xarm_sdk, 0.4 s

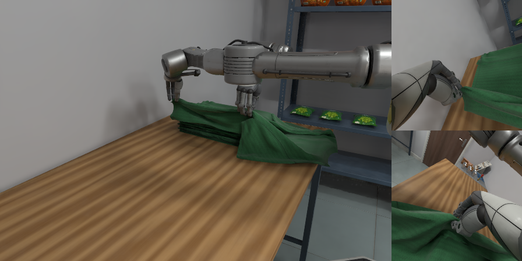R 556 85 144, 0 4 -100, 4 100 4, 0, tips 18 45 132, 25 61 135, 6 61 135, -11 56 132. L 886 96 147, 17 -17 -97, -66 71 -24, 0, tips 18 -46 133, 25 -62 135, 6 -62 135, -11 -57 131. Base. Camera 119 1051 475, 53 -76 -36, -82 -57 0
right.set_servo_cartesian([556.3, 84.5, 144.1, 178.0, 0.2, 177.8])
right.set_gripper_position(0)
right.move_thumb(17.9, 45.3, 132.3)
right.move_index(24.7, 60.8, 134.9)
right.move_middle(6.0, 61.0, 134.7)
right.move_ring(-11.1, 56.4, 131.7)
left.set_servo_cartesian([886.4, 95.7, 147.2, -166.1, 0.1, -137.1])
left.set_gripper_position(0)
left.move_thumb(17.9, -45.6, 132.5)
left.move_index(24.6, -61.7, 135.1)
left.move_middle(6.0, -61.9, 135.3)
left.move_ring(-11.1, -56.7, 131.5)
base.move(0.0, 0.0, 0.0)

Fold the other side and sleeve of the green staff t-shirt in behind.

right.set_servo_cartesian([556.6, 76.9, 148.7, 178.0, 0.2, 177.5])
right.move_thumb(18.9, 57.4, 128.1)
right.move_index(23.2, 51.2, 131.2)
right.move_middle(5.9, 56.6, 132.8)
right.move_ring(-11.1, 56.7, 131.7)
left.set_servo_cartesian([886.7, 86.0, 149.8, -165.9, 0.0, -136.4])
left.set_gripper_position(4)
left.move_thumb(18.9, -58.5, 127.5)
left.move_index(23.1, -51.7, 131.1)
left.move_middle(5.8, -55.6, 132.5)
left.move_ring(-11.2, -56.6, 131.5)
base.move(0.3, 0.0, 0.0)
